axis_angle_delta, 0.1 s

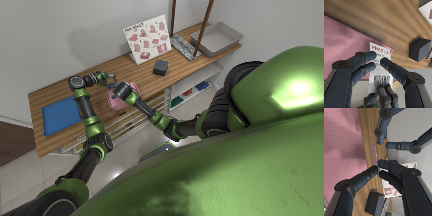R 623 -16 973, 89 -4 -45, 45 -1 89, 0, tips 0 -7 145, 12 7 146, -12 8 146. L 687 25 970, 19 -49 -85, 31 -79 53, 6, tips 0 12 145, 12 -11 146, -12 -11 146. Base. Camera 89 -29 1593, 38 -21 -90, -48 -87 0

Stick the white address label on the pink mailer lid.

right position: -0.4 0.9 -2.4; rotation: 0.52 0.21 -0.83 1.2; thumb: 0.0 0.3 -0.2; index: 0.0 -0.3 -0.1; middle: 0.0 -0.3 -0.1
left position: 0.0 0.0 0.0; gripper: 0.7; thumb: 0.0 0.0 0.0; index: 0.0 0.0 0.0; middle: 0.0 0.0 0.0
base: 0.0 0.0 0.0
